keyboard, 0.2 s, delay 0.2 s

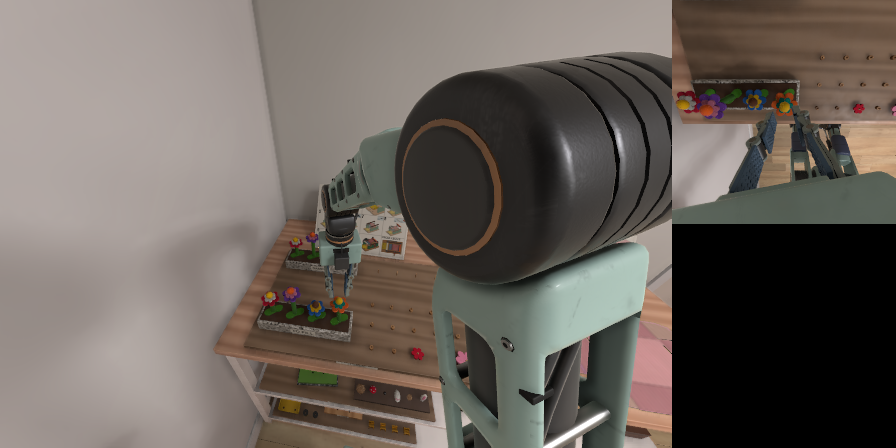R 8 502 399, 0 100 0, 99 0 11, 30. Base. Camera 719, 0 58 82, 100 0 0

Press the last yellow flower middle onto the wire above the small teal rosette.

> a4 r14 s31 z60
